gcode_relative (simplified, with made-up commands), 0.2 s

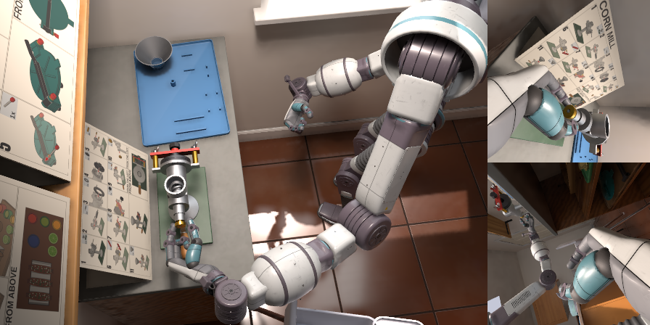R 286 129 762, -60 42 68, 13 89 -43, 20, tips 21 30 153, 22 87 155, 8 54 93. L 391 762 1029, 60 -80 0, -68 -51 53, 19, tips 21 -30 153, 23 -85 155, 9 -54 93. Base. Camera 56 1025 2225, 21 -39 -90, -87 -49 0

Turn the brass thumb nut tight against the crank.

T1 G91 G1 X0.0 Y0.0 Z0.0 A0.0 B0.0 C0.0 S19.7
T2 G91 G1 X-0.3 Y-0.3 Z-2.0 A-7.6 B10.0 C-0.7 S19.5
T2 M100 (index) -1.2 -1.9 -0.2
M100 (base) -0.2 -0.2 0.0
